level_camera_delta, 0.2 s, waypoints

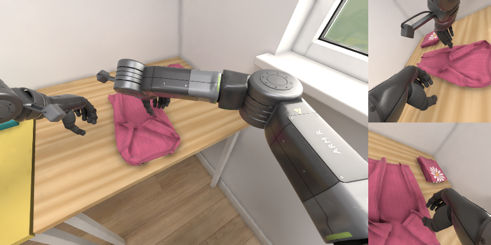R -98 400 442, 1 100 3, 30 -3 95, 26, tips 15 27 124, 21 67 125, 4 68 125, -13 68 122, -28 70 109. L -280 368 322, 2 100 6, -27 6 -96, 29, tips 15 -25 124, 21 -69 125, 4 -69 125, -12 -70 121, -28 -72 110. Base. Camera 480, 2 73 68, 100 -3 0

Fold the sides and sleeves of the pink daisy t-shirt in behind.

R494521495497521501499t500500500i500500500m500500500r500499500l500500500 L497502502501503500501t500500500i500500500m500500500r500500500l500500500 B501500500
